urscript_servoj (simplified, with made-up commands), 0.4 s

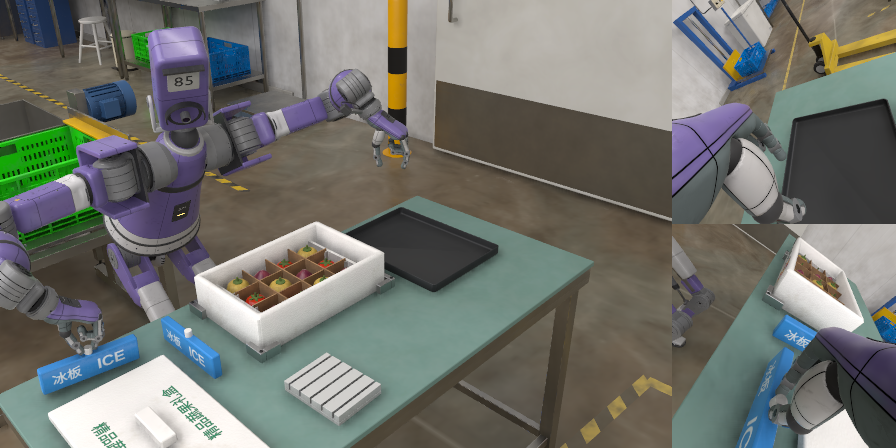R joints 128 87 -92 80 127 -89 -87, 421 -461 79, 0 0 -100, 17 98 0, 2, tips 15 34 124, 17 59 126, 7 44 69, -10 40 60. L joints 153 80 -89 115 74 -97 59, 478 390 233, 0 0 -100, -87 -49 0, 31, tips 15 -15 124, 15 -79 125, 6 -43 74, -10 -40 66. Torso joints 300. Base. Camera 1586 -832 905, -66 60 -46, 69 72 -4
right: servoj([2.2369, 1.5123, -1.6116, 1.3915, 2.2138, -1.5575, -1.5150])
right: rq_move(248)
right: set_thumb([0.015, 0.034, 0.124])
right: set_index([0.017, 0.059, 0.126])
right: set_middle([0.007, 0.044, 0.069])
right: set_ring([-0.010, 0.040, 0.060])
left: servoj([2.6721, 1.3978, -1.5613, 2.0129, 1.2873, -1.6852, 1.0287])
left: rq_move(174)
left: set_thumb([0.015, -0.015, 0.124])
left: set_index([0.015, -0.079, 0.125])
left: set_middle([0.006, -0.043, 0.074])
left: set_ring([-0.010, -0.040, 0.066])
set_torso([0.300])
set_base([0.000, 0.000, 0.0000])

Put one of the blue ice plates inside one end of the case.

right: servoj([2.3251, 1.5119, -1.4802, 1.4705, 2.1805, -1.6289, -1.2453])
right: rq_move(255)
right: set_thumb([0.017, 0.049, 0.119])
right: set_index([0.019, 0.043, 0.120])
right: set_middle([0.007, 0.044, 0.065])
right: set_ring([-0.010, 0.041, 0.057])
left: set_index([0.015, -0.078, 0.125])
set_base([0.000, 0.000, 0.0001])
